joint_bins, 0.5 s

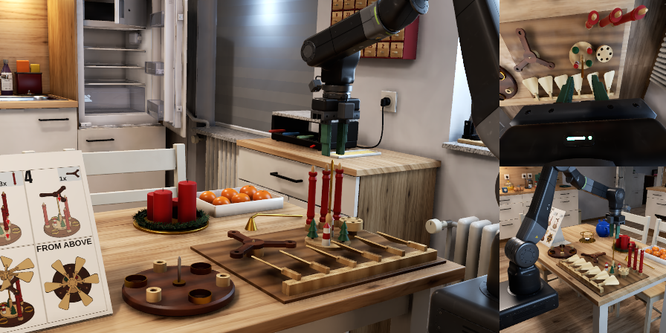R joints -4 35 76 0 69 5, 590 -25 235, 0 0 -100, 0 -100 0, 34. Torso joints 425. Base. Camera -440 918 449, 81 -56 -18, -56 -83 3

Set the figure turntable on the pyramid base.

128 144 141 129 99 127 46 128 128 128 128
